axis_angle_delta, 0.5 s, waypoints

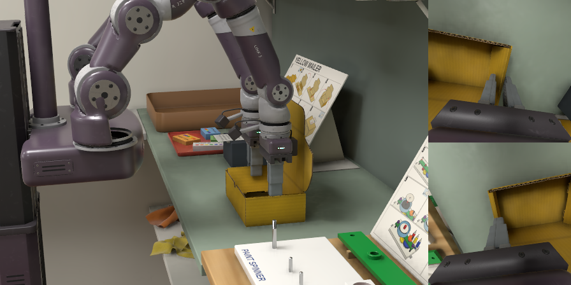R 422 -180 79, 0 0 -100, 2 100 0, 0. L 431 24 65, 0 2 -100, 2 100 2, 20. Base. Camera -5 -1613 584, 19 95 -26, 98 -21 -2

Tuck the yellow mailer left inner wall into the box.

right position: -0.2 2.8 1.4; rotation: 1.00 0.03 -0.01 7.1; gripper: 0.0
left position: 0.2 -0.1 0.0; rotation: -1.00 0.01 -0.01 15.3; gripper: 1.3
base: 0.0 0.0 0.0
